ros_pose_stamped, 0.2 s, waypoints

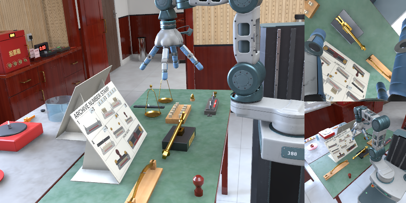R -70 -443 1108, 0 0 -100, 100 -5 0, 159, tips 0 -90 160, 117 0 144, 0 88 160, -116 0 145. Base. Camera 1159 -172 1413, -91 -26 -33, -25 96 -7
pose: {position: {x: -0.0702, y: -0.4428, z: 1.1080}, orientation: {x: -0.723, y: -0.691, z: -0.001, w: 0.002}}
gripper: {position: 0.1594}
thumb: {thumb_x: 0.0000, thumb_y: -0.0900, thumb_z: 0.1595}
index: {index_x: 0.1171, index_y: 0.0000, index_z: 0.1443}
middle: {middle_x: 0.0000, middle_y: 0.0883, middle_z: 0.1599}
ring: {ring_x: -0.1164, ring_y: 0.0000, ring_z: 0.1448}
base: {forward: 0.0000, left: 0.0000, turn_left: 0.000}

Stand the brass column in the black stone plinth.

pose: {position: {x: -0.0702, y: -0.4428, z: 1.1074}, orientation: {x: -0.725, y: -0.689, z: -0.001, w: 0.002}}
gripper: {position: 0.1604}
thumb: {thumb_x: 0.0000, thumb_y: -0.0877, thumb_z: 0.1576}
index: {index_x: 0.1239, index_y: 0.0000, index_z: 0.1375}
middle: {middle_x: 0.0000, middle_y: 0.0876, middle_z: 0.1579}
ring: {ring_x: -0.1227, ring_y: 0.0000, ring_z: 0.1394}
